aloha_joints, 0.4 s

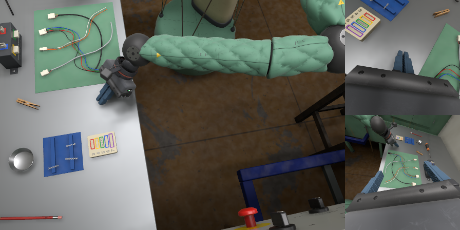R joints 35 32 -23 140 -126 79 -14, 623 -66 240, 56 69 -46, 82 -39 41, 110. L joints 81 58 -97 112 38 -51 -115, 842 280 16, 70 -12 -70, -17 -99 0, 4. Torso joints 561. Camera 947 647 779, -28 -22 -94, -71 70 5
[1.417, 1.018, -1.700, 1.958, 0.671, -0.886, -2.010, 0.03, 0.609, 0.562, -0.406, 2.440, -2.191, 1.378, -0.243, 1.00, 0.561]

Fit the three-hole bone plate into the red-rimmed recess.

[1.433, 1.093, -1.732, 1.997, 0.747, -0.752, -2.185, 0.06, 0.609, 0.562, -0.406, 2.440, -2.190, 1.378, -0.243, 1.00, 0.561]
